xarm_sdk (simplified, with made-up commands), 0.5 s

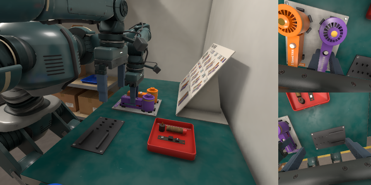R 351 -91 952, 0 0 -100, -1 -100 0, 110. L 361 90 846, 0 -1 -100, -1 -100 1, 25. Base. Camera 529 -477 1114, -23 90 -37, 96 27 4
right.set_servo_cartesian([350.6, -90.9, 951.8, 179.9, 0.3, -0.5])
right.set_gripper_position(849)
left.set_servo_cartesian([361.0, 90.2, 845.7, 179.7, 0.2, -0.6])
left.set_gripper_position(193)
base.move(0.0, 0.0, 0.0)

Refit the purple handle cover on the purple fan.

right.set_servo_cartesian([350.5, -90.8, 951.8, 179.9, 0.3, -0.5])
left.set_servo_cartesian([360.6, 90.2, 826.7, 179.6, 0.2, -0.6])
left.set_gripper_position(120)
base.move(-0.1, 0.0, 0.0)
